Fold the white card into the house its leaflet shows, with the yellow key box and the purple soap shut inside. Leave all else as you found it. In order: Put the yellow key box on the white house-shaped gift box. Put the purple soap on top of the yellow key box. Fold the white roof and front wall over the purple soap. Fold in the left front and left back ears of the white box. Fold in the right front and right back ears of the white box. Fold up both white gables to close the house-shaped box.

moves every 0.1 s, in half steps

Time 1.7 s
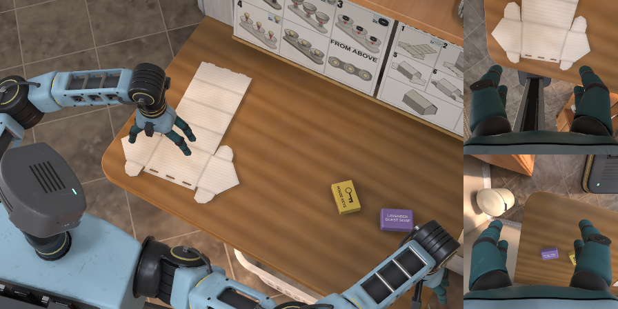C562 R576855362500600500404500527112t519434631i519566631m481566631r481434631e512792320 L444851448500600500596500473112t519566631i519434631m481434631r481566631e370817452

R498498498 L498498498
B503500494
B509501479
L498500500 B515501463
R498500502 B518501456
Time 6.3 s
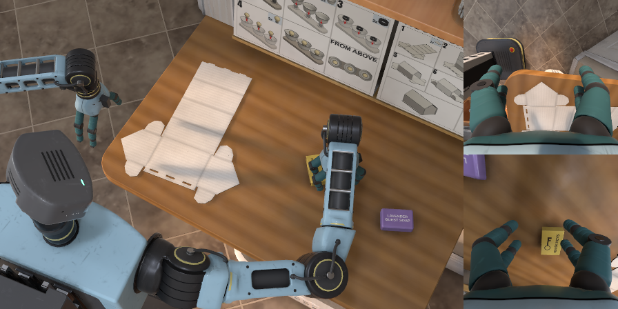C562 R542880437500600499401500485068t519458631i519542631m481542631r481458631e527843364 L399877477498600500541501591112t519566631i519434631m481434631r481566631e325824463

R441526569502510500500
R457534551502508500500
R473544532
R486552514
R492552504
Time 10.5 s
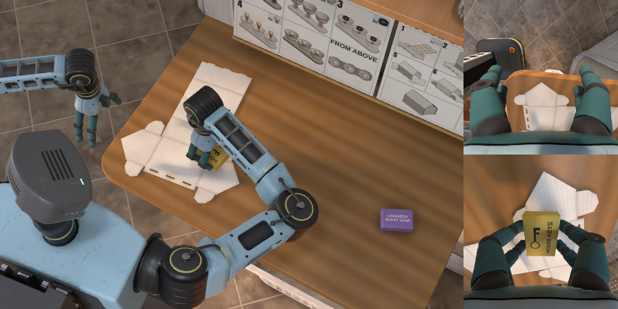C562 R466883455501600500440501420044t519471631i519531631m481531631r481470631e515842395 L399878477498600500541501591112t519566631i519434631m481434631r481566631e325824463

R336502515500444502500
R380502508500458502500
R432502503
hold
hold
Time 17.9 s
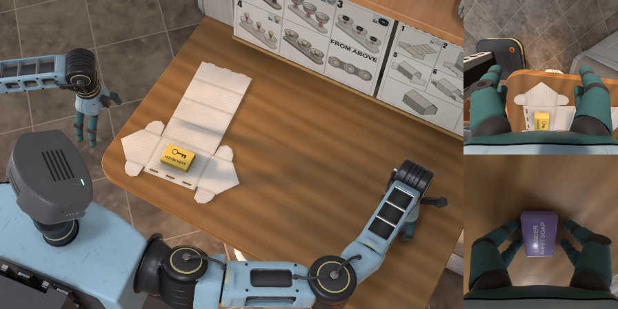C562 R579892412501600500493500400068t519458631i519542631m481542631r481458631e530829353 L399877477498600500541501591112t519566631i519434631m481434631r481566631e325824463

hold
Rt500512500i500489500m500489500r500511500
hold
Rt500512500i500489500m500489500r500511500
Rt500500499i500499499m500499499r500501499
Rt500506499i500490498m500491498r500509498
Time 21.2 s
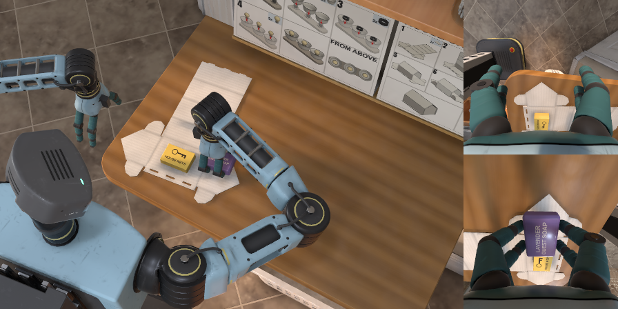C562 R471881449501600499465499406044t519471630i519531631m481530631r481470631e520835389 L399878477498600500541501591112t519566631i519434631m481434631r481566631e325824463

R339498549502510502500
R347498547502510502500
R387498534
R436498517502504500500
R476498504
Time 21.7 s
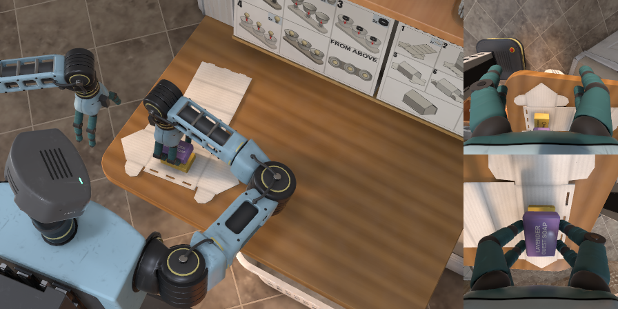C562 R447881457501600499460500408044t519471630i519531631m481530631r481470631e505837407 L399878477498600500541501591112t519566631i519434631m481434631r481566631e325824463

hold
hold
hold
hold
hold
R504500498
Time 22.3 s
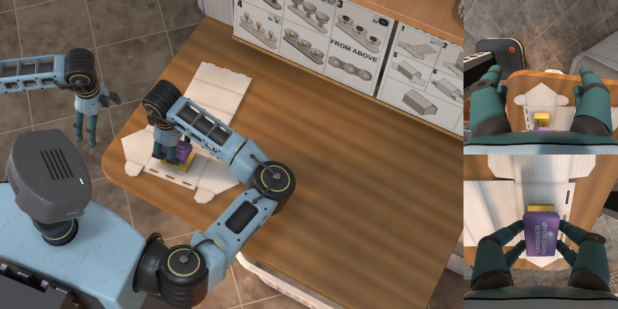C562 R447880457501600500460500408044t519471630i519531631m481530631r481470631e504837408 L399878477498600500541501591112t519566631i519434631m481434631r481566631e325824463

hold
hold
hold
hold
R500510498
R500522496
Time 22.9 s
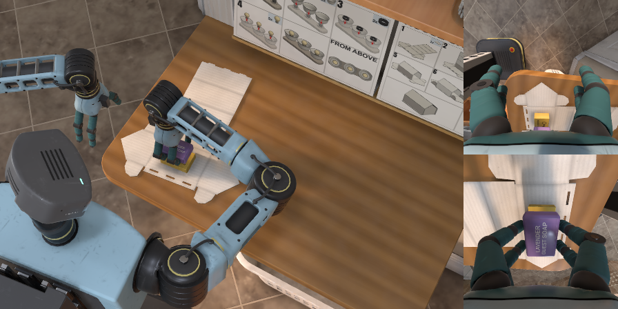C562 R448881457501600500460500408044t519471630i519531631m481530631r481470631e504837407 L399878477498600500541501591112t519566631i519434631m481434631r481566631e325824463

R500532496
R500532498
R502524498
hold
hold
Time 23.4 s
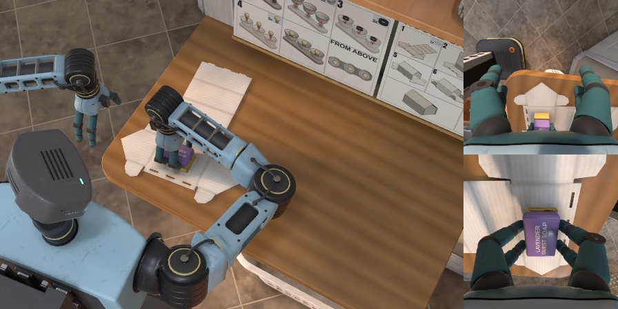C562 R448886457501600500460500408044t519471630i519531631m481530631r481470631e504839407 L399878477498600500541501591112t519566631i519434631m481434631r481566631e325824463

hold
hold
Rt500507499i500489498m500490498r500510498 L536518483
R500496498t500499500i500499500m500499500r500499500 L569538469
R500486498t500498500i500502500m500502500r500498500 L595554458
R502474498t500496500i500504500m500504500r500496500 L599556456
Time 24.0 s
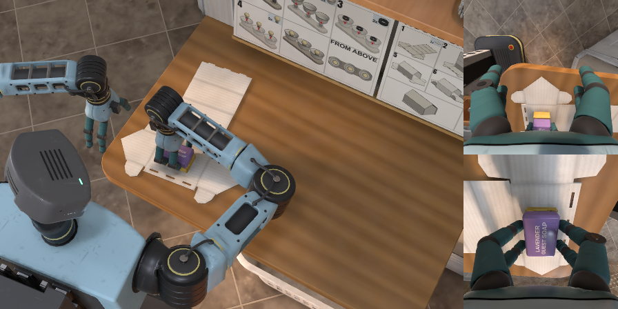C562 R448886457501600500460500408048t519469631i519532631m481532631r481468631e504839407 L407882474497600499541502591112t519566631i519434631m481434631r481566631e332826466

R502454498498502502500t500491500i500509500m500509500r500491500 L581552463
R504440500498506504500t500491500i500509500m500509500 L559546471
R516440508494516514500t500494500i500505500m500506500r500494500 L534538481
R530448517488530524500 L516530490
R549470529481546538500 L506526494
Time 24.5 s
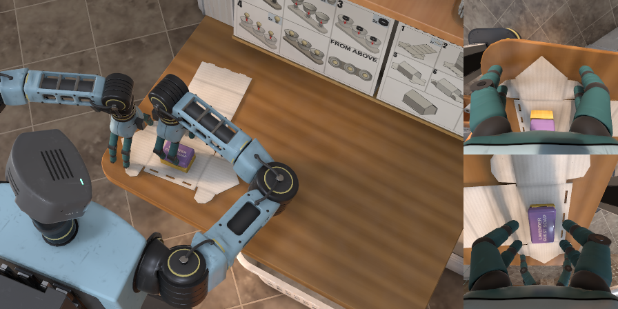C562 R450876458495600497454495411065t519460631i519541631m481540631r481460631e506836406 L418891469497600499541502591112t519566631i519434631m481434631r481566631e344831468

R563486539475560548500 L502522498
R573500545473570554500
R577506547471574559500 L500510498
R579510547471576559500
R581510547471576561500
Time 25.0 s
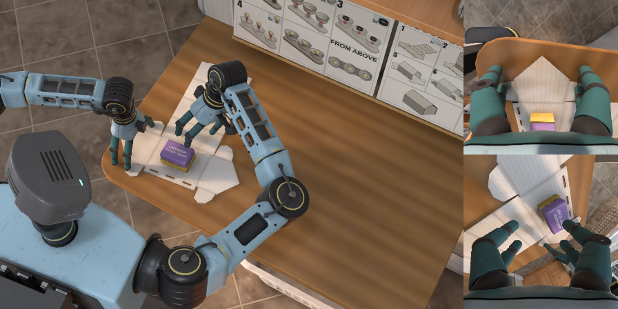C562 R462875466456590491428459443065t519459631i519541631m481540631r481459631e510840400 L419893469499600500541500591112t519566631i519434631m481433631r481567631e343832468

R579510547471576559500 Lr500498501
R579512545471576559500
R577512545471576559500
R573514543473574556500 Lm500501501
R561518539477566550500 Lr500498501
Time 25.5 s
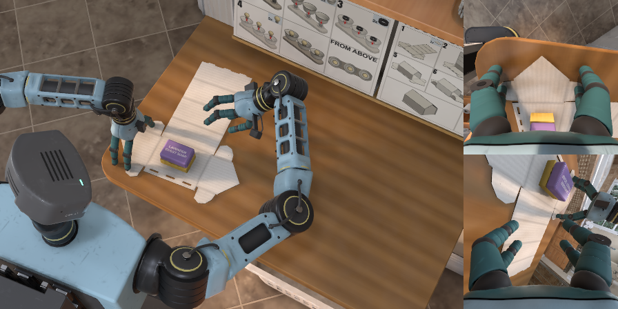C562 R477877476423564507436424492065t519459631i519541631m481540631r481459631e512846396 L419893469499600500541500591112t519566631i519434631m481433631r481567631e343832468

R545524531481554540500 Lm500502501
R522536524486536528500
R502540516492520516500 Lr500497501
R494532510
hold
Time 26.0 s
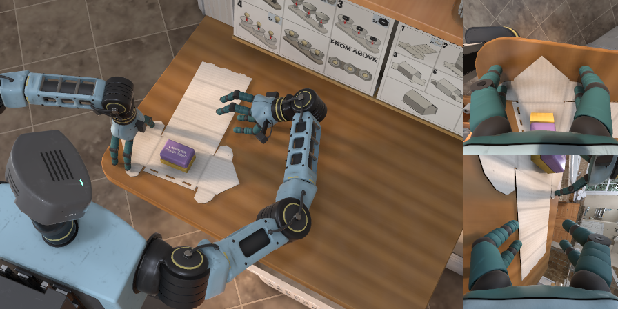C562 R482882481415549522453413514065t519459631i519541631m481540631r481459631e511851394 L419893469499600500541500591112t519566631i519434631m481433631r481567631e343832468

R496508502 Lr500497502
Lm500503501
hold
hold
Re504490500
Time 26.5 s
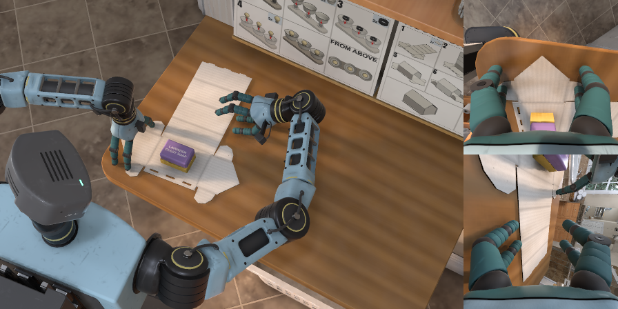C562 R481884481416549522453413514065t519459631i519541631m481540631r481459631e510851395 L419893469499600500541500591112t519566631i519434631m481434631r481567631e343832468

Re512476500
Re518464500 Lr500496501
Re520456502
Re518454504 Lm500503501
Re514456506
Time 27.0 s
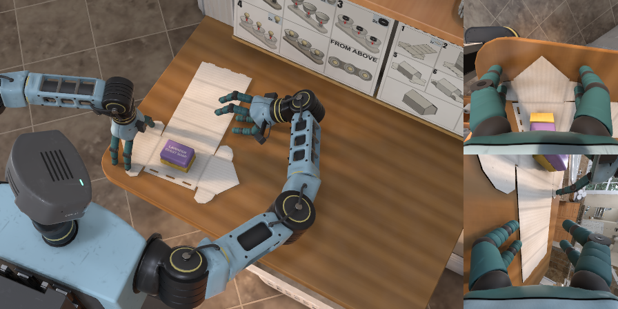C562 R481884481416549522453413514065t519459631i519541631m481540631r481459631e513845395 L419893469499600500541500591112t519566631i519434631m481433631r481567631e343832468

Re512452508 Lr500496502
Re508452510
Lr500495502
hold
hold
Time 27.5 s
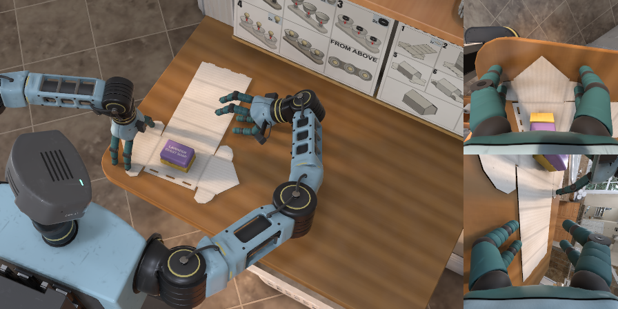C562 R481884481416549522453413514065t519459631i519541631m481540631r481459631e515837396 L419893469499600500541500591112t519566631i519434631m481433631r481567631e343832468

Lm500504501
hold
Lm500504502
Rt500503500i500498500m500497500r500503500
R498500500500502500500t500505500i500493500m500493500r500508500
R496504500t500502500i500499500m500499500r500502500 Lr500495502
R494508502500502498500t500508500i500489499m500489499r500511499
R492512502t500501500i500499500m500500501r500500501
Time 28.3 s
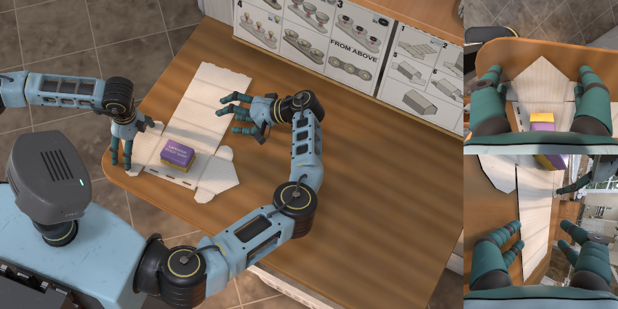C562 R481884482416549523453413515056t519464631i519536631m481536631r481465631e516837396 L419893469499600500541500591112t519566631i519434631m481433631r481566631e343832468

R488514502m500501500r500499500 Lm500505502
R488512504 Lr500494503
R486508504i500502500m500502500
R488504504r500499500
R488500502i500501500 Lr500494502
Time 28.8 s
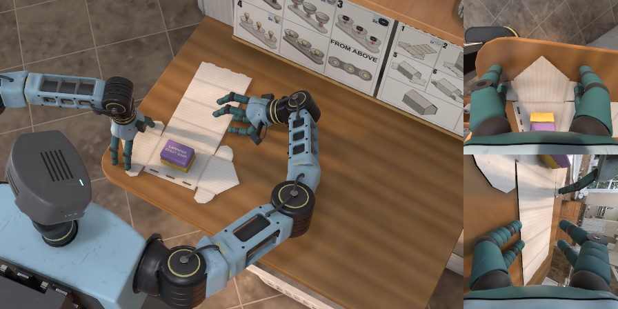C562 R479886483416550523453413515055t519464631i519536631m481537631r481464631e515838397 L419893469499600500541500591112t519566631i519434631m481434631r481567631e343832468

R490500502
hold
R492498500504500502500 Lr500494502
R492496496514500502500
R492494490530500499500r500500501
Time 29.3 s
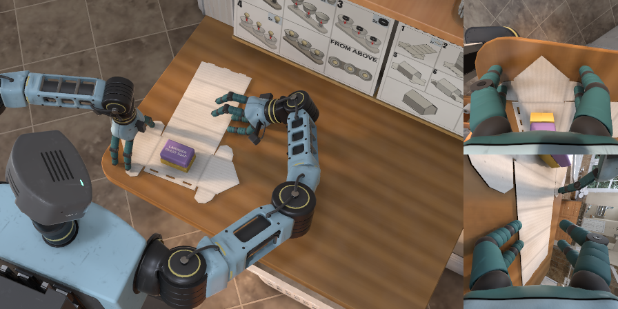C562 R478886483417549525452413513056t519464631i519536631m481537631r481462631e515838396 L419893469499600500540500591112t519566631i519434631m481434631r481566631e343832468

R492494486542498499500
R494492482548498497500r500503501
R494492482550498495500
R492492482552498493500r500506500
R492494484552498489500r500507500
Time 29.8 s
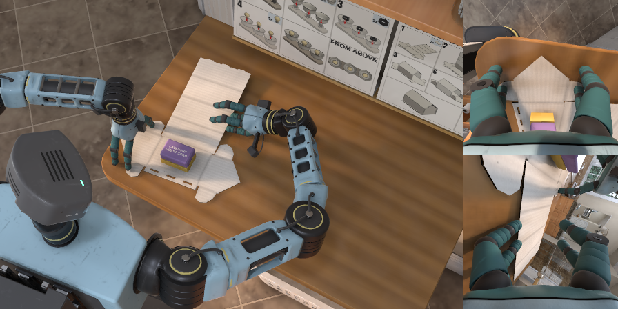C562 R477884480418543539449415486056t519464631i519536631m481537631r481459632e521841385 L419893469499600500540500592112t519566631i519434631m481434631r481566631e343832468

R490496484550498489500r500508500
R492498488540498489500r500509499 Lm500506501
hold
Rr500509499 Lm500506502
Rr500508500 Lr500493502
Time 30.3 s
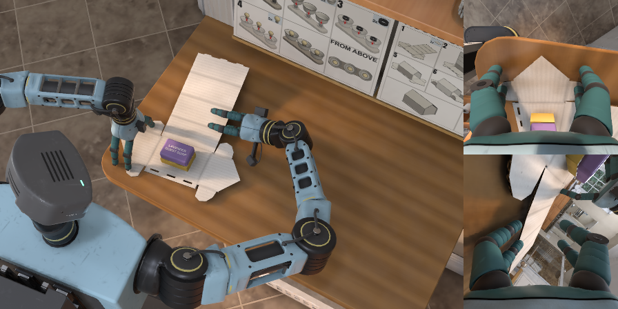C562 R477884478421538548444425466056t519464631i519536631m481537631r481462631e523843378 L419893469499600500540500592112t519566631i519434631m481434630r481566631e343832468

Rr500508500
hold
Lt500508496i500492496
Lt500519490i500485492
Lt500522487i500485492
Li500486491
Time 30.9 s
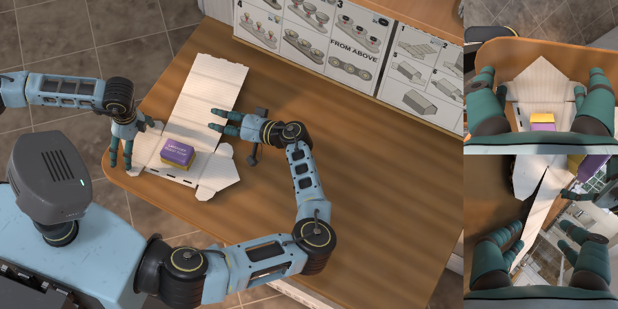C562 R477884478421537548444425466056t519464631i519536631m481537631r481463631e523843378 L419893469499600500540500592112t519583623i519423625m481433631r481566631e343832468

Li500489493
Li500492494
Li500495496
hold
Rr500508500
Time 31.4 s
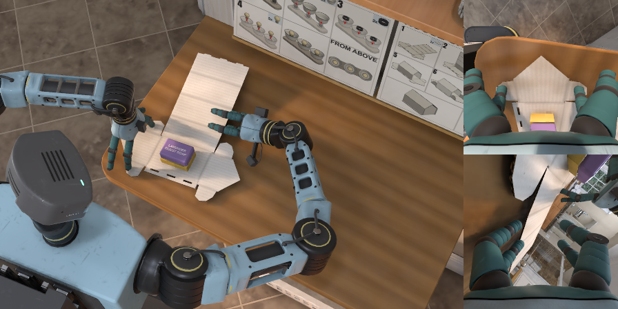C562 R477884478421537548444425466056t519464631i519536631m481537631r481464631e523843378 L419893469499600500540500592112t519589618i519411617m481433631r481566631e343832468

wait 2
R490502498512508498500 L498510500498502498500
R486502498522518494500 L498510500496502496500
R480504500522532494500 L496510500496502494500
R480502504514540496500 L496510498494502492500
R480500508506546498500r500506499 L496510498494502492500
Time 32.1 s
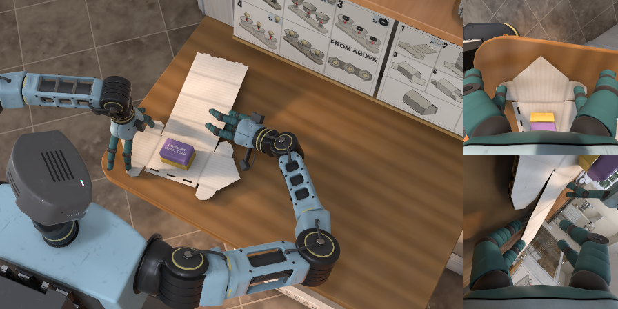C562 R475885479430535563436430467056t519464631i519536631m481537631r481465631e525844372 L419893469502600499540500592112t519589618i519411617m481433631r481566631e341832467

R478498510500550500500 L496512498494502492500
R478498510498552502500r500504500 L496512500494502492500
R482496510498550506500r500504500 L496512500494502492500
R492494510496540514500r500504500 L496512500494502492500
R502494510494528522500 L496512500494502492500
